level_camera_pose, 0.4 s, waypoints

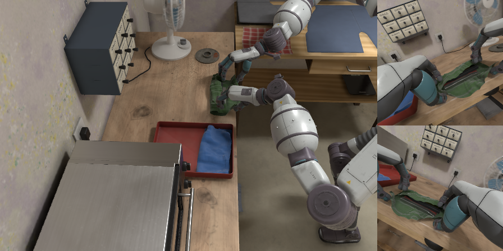R 148 987 1185, -40 89 -23, -91 -41 -1, 43, tips 22 27 153, 30 89 155, 6 90 155. L 133 991 1013, -30 91 28, 92 35 -16, 41, tips 21 -29 154, 30 -90 155, 6 -90 155. Base. Camera 1855, -3 74 67, 100 4 0
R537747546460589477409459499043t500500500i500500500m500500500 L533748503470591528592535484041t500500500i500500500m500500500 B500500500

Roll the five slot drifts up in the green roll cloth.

R538748546461589476409459496027t500508499i500492499m500492499 L535748503473592529592533479026t500492498i500508499m500507499
